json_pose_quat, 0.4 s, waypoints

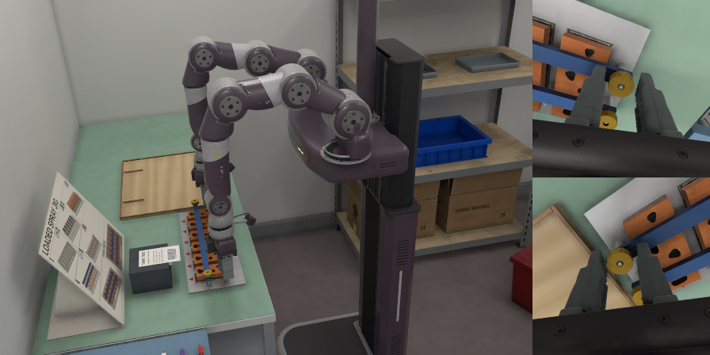R 404 -200 52, -1 0 -100, 36 93 0, 33. L 404 194 52, 0 0 -100, -16 99 0, 33. Base. Camera 499 1472 1031, -15 -86 -48, -98 20 -5
{"right": {"position": [0.404, -0.200, 0.052], "rotation": [0.004, -0.185, -0.983, 0.001], "gripper": 0.033}, "left": {"position": [0.404, 0.194, 0.052], "rotation": [0.000, 0.078, -0.997, 0.000], "gripper": 0.033}, "base": [0.000, 0.000, 0.000]}

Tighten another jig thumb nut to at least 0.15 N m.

{"right": {"position": [0.403, -0.199, 0.053], "rotation": [0.002, 0.163, -0.987, 0.000], "gripper": 0.034}, "left": {"position": [0.404, 0.194, 0.053], "rotation": [0.001, 0.477, -0.879, -0.003]}}
